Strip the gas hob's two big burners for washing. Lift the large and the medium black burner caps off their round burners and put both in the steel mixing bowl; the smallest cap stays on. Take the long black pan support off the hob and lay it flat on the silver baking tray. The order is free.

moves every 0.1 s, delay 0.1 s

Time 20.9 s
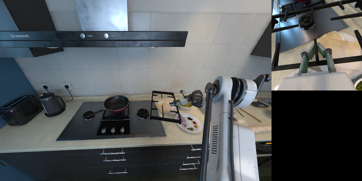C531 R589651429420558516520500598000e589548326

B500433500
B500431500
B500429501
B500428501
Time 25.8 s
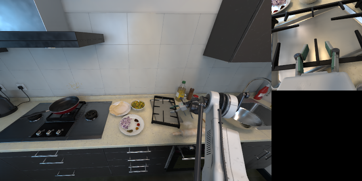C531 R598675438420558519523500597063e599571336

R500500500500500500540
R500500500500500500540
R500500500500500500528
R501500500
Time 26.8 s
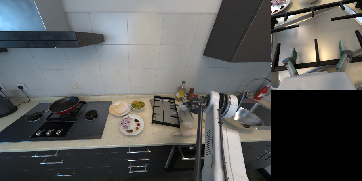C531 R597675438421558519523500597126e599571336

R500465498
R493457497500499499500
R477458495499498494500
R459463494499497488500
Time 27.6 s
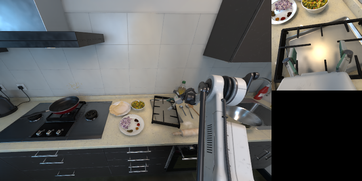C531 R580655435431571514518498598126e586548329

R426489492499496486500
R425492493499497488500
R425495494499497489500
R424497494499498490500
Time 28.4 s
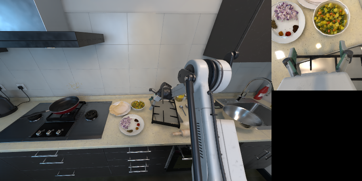C531 R532651431451587508511497599126e557531323

R424498495500498490500
R424498495500498490500
R424498494500497491500
R424498495499497491500
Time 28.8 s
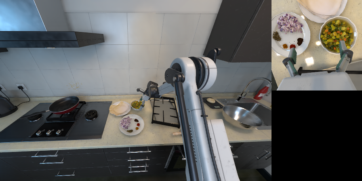C531 R508651429461592506508497600126e544528321

R424498494499497491500
R424499495499498491500
R424499495499498491500
R424498495500498490500
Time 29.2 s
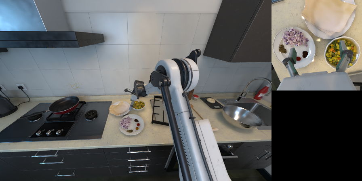C531 R481650428471596503504498600126e528530321

R424498495500497490500
R424498494500497491500
R424498494499497491500
R425499494499497491500
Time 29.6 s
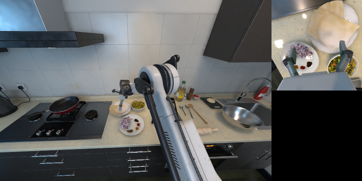C531 R460650426481598502501498600126e518534321

R424498494499498491500
R425498495500498491500
R427498495500498491500
R431499495500497491500
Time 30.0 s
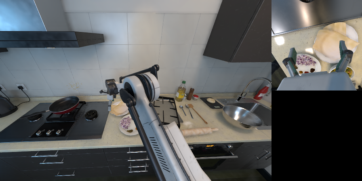C531 R436649425491600501499499600126e504543322

R441499495500498493500
R454499496500498494500
R471499497
hold
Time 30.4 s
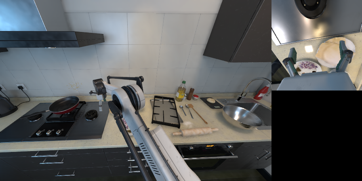C531 R418649423499600500496500600126e492555323

hold
R498500500
hold
hold
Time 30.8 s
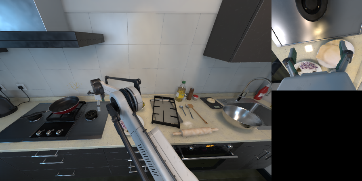C531 R416649423500600500496500600126e490558323

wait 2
B500504500
B500516500
B500532500
B500546500
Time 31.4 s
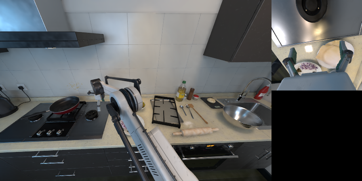C531 R415648423500600500496500600126e489558323

B500553500
B500552499
B500545499
B500532500
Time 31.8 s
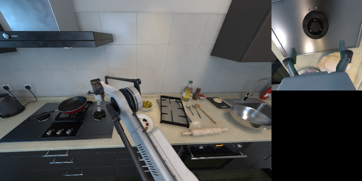C531 R416649423500600500496500600126e490558323

B500516500
hold
hold
hold
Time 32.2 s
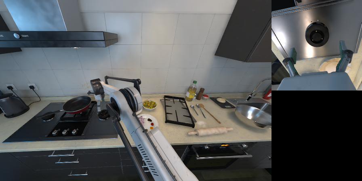C531 R416649423500600500496500600126e490558323

hold
hold
hold
R500509500
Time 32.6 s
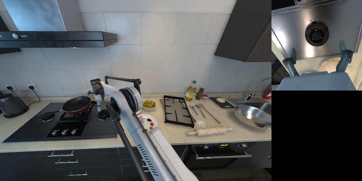C531 R416649423500600500496500600126e490558323

R500519501
R500533501
R500543501
R500547501
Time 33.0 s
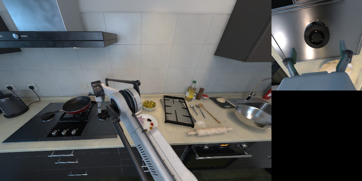C531 R416655423500600500496500600126e489560324

R500546501
R500539500
R500532500
R500525500
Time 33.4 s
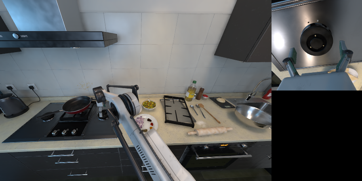C531 R416670424500600500496500600126e487568327

R500521500
R500514500
hold
hold
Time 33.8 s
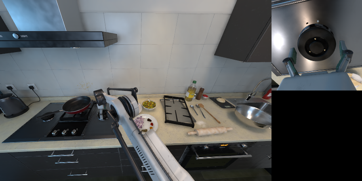C531 R416675424500600500496500600126e487571327

hold
hold
R500500500500500500460
R500500500500500500460
R500500500500500500460
